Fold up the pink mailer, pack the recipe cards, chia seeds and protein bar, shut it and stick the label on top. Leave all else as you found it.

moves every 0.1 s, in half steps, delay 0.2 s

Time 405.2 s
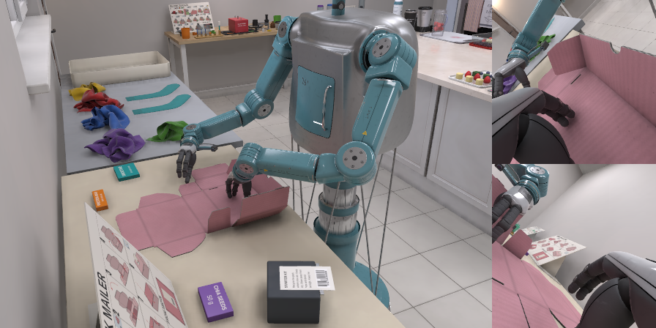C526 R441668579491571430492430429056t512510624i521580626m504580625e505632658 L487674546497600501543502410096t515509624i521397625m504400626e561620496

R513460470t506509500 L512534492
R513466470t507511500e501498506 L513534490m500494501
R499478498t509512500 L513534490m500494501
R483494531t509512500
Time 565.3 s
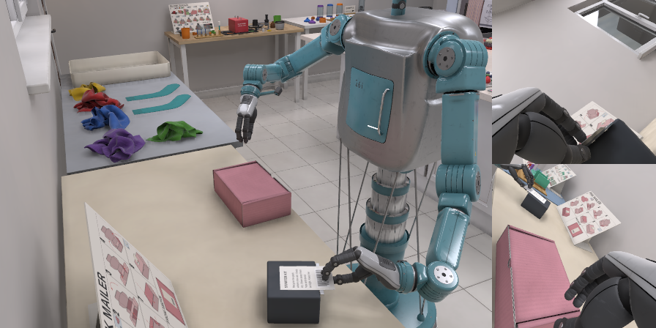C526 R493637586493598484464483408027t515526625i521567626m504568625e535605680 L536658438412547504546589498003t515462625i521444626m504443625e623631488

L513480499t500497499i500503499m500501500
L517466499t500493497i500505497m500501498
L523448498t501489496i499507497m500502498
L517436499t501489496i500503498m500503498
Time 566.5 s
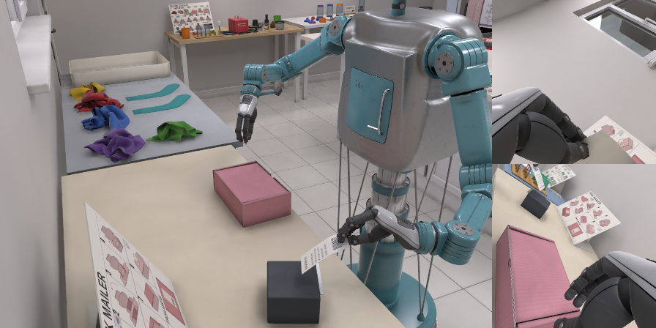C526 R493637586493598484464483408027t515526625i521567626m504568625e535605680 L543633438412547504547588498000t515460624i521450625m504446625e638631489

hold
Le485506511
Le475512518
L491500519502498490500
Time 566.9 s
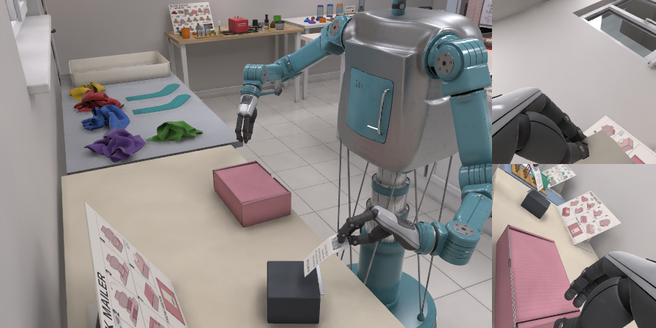C526 R493637586493598484464483408027t515526625i521567626m504568625e535605680 L543633438412547504547588498000t515460624i521450625m504446625e638631489

L478500549509494476500
L470496575511492466500e551498517
L465496583513490466500
L464496586513490466500
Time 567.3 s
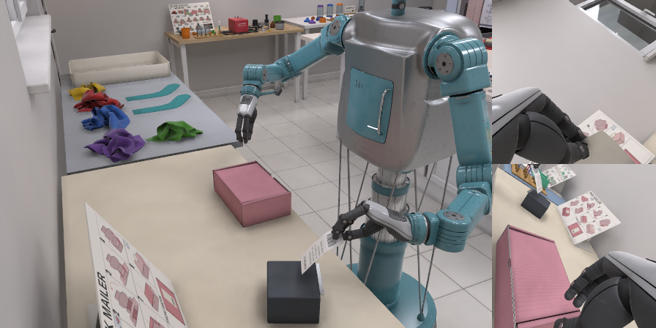C526 R493637586493598484464483408027t515526625i521567626m504568625e535605680 L541633442415553504553585501000t515460624i521450625m504446625e638632493

L464496591513492466500e523486483
L462496596512492468500e485506507
L459496599510490469500e447530539
L457498600507488471500e427538561
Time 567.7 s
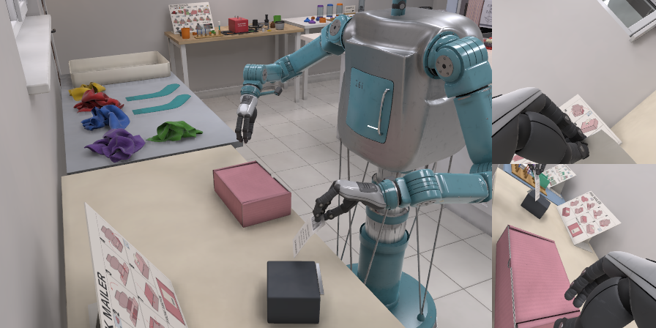C526 R493637586493598484464483408027t515526625i521567626m504568625e535605680 L533633463433574505574566513000t515460624i521450625m504446625e647630491

L457498600504488474500e420536571
L460498601502490479500e431524561
L460500603500490485500e447512539
L460500603496490491500t503488496i499502498e460506524
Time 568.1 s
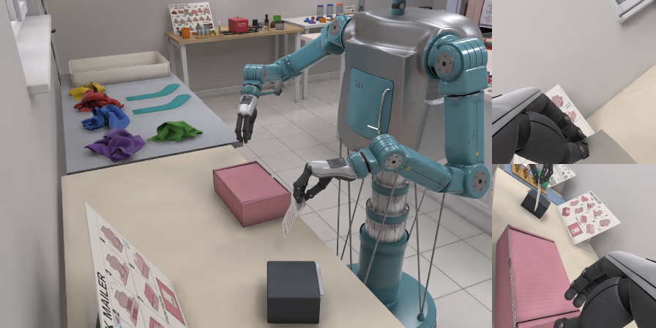C526 R493637586493598484464483408027t515526625i521567626m504568625e535605680 L525633484448585504584550522000t515460624i521450625m504446625e634636503

L460500603493490499500e468504521
L460502603492490506500e472504526
L461504605488490512500e476504530
L462502607486490517500e478502534
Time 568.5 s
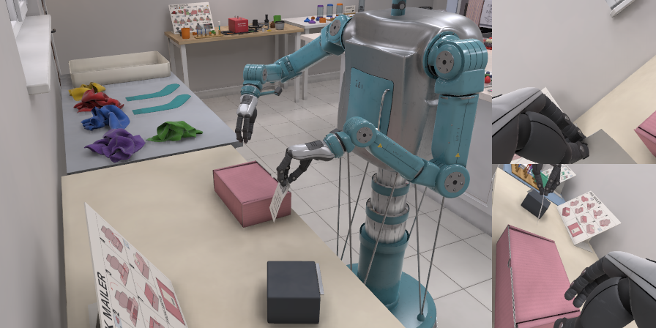C526 R493637586493598484464483408027t515526625i521567626m504568625e535605680 L517633506452588498584547526000t515460624i520450625m504446625e624638510

L462502607484490523500e478502534
L466504605484492527500e477500532
L467506602482492532500t499489496i500503498m501501500e471498524
L468504595482490534500e467496530
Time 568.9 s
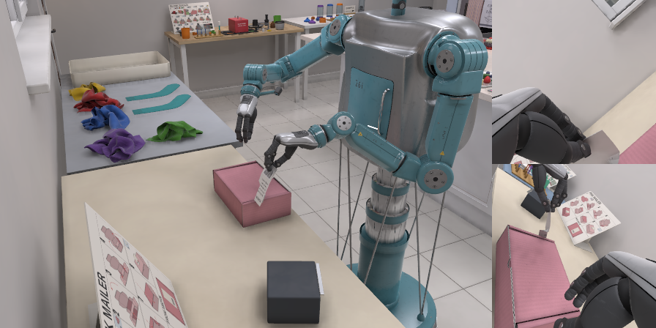C526 R493637586493598484464483408027t515526625i521567626m504568625e535605680 L509634527442580485575560527000t518460625i520450625m504447624e619639517

L470504590482490534500e463494540
L471504587484492533500e452490535
L472504585485492535500e434484525
L478502564487494530500e439482516
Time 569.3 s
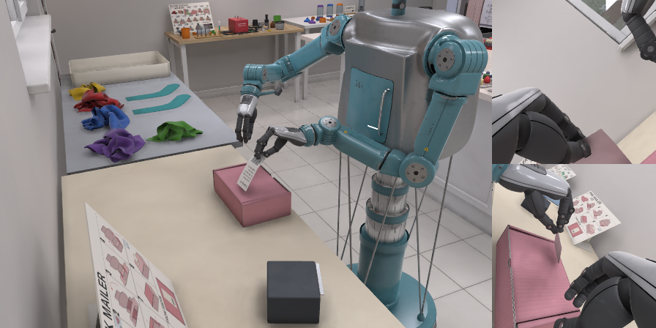C526 R493637586493598484464483408027t515526625i521567626m504568625e535605680 L502634547427562471557579523000t518460625i520450625m505447625e612638524

L488500532t498489496i500503498e466488508
hold
hold
hold
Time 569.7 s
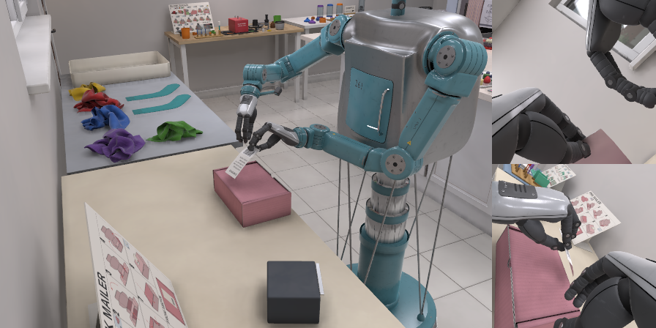C526 R493637586493598484464483408027t515526625i521567626m504568625e535605680 L498634557419546465543589518000t517460624i520450625m505447625e602635528

R485506472505486498500 L500522500500506500500e495500483
R471510441508470494500 L499542503502510499500e488498468
R463510422512462492500 L503548501e485496472
R464510424512462492500 L508544503501504497500e487494482
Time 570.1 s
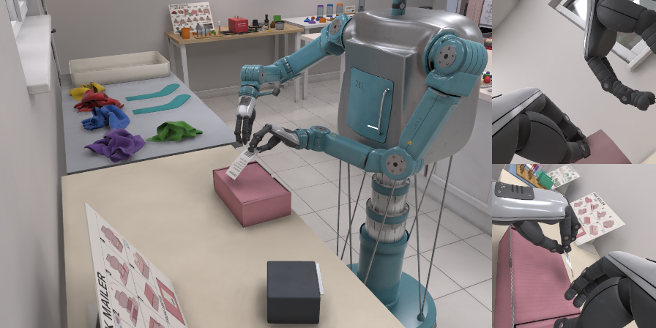C526 R493638584494599485467484407027t515526625i521567626m504568625e534605677 L498635558418547466543588518000t517460624i520450625m505447625e601635527

R466510428510462493500 L514540507501502497500e488494488
R467514425510464493500 L514538507501500497500e487494490
R474526422511466495500 L511536504500500496500t497489496i500502498e486494493
R481536423509470496500 L508532503502500495500e486494493
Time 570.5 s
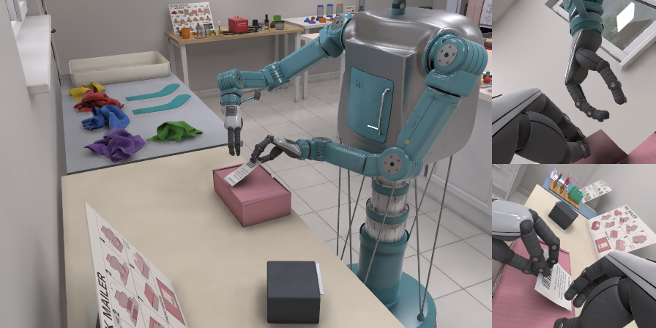C526 R485640567504600494496494400027t515526625i521567626m504568625e521606655 L500645559418548470545588517000t517460624i520450625m505447625e598634522

R495552434505482498500 L505520502e491496495
R509562450 L503508501
R510558474
R505544491
